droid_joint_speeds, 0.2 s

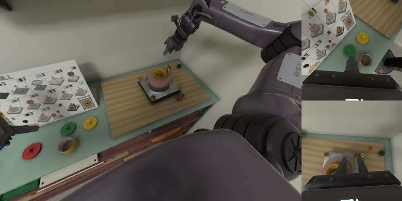R joints 124 68 -115 89 -65 4 -74, 613 -407 1101, 53 7 -84, 11 -99 -1, 32. L joints 128 83 -126 105 -65 22 -123, 482 340 1016, 25 -43 -87, -87 -50 0, 0. Torso joints 737. Base. Head -27 54. Camera 120 -33 1437, 51 -27 -82, -46 -89 0

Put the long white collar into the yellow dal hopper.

[-0.33, -0.14, -0.14, -0.75, 0.39, 0.62, -1.11, 0.75, -0.02, 0.00, -0.01, 0.00, 0.02, -0.01, 0.00, 1.00, 0.008, 0.000, 0.000, 0.00, 0.00, 0.00]
